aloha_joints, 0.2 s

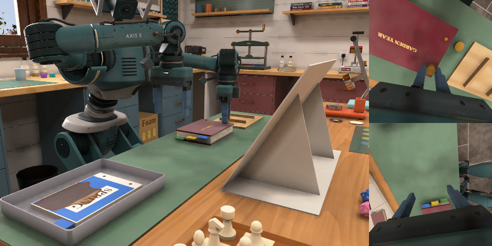R joints 103 55 -92 112 100 -95 -32, 417 -232 122, 0 1 -100, -100 1 0, 80. L joints 81 21 -78 92 82 -99 81, 465 49 51, 0 0 -100, -18 98 0, 23. Torso joints 262. Base. Camera 871 -941 291, -49 84 -23, 86 50 1
[1.419, 0.363, -1.366, 1.610, 1.426, -1.727, 1.406, 0.21, 1.795, 0.964, -1.607, 1.951, 1.752, -1.656, -0.566, 0.73, 0.262, 0.000, 0.000, 0.000]

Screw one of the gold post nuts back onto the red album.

[1.425, 0.366, -1.376, 1.612, 1.433, -1.716, 0.892, 0.17, 1.795, 0.964, -1.608, 1.952, 1.751, -1.656, -0.566, 0.73, 0.262, 0.000, 0.000, 0.000]
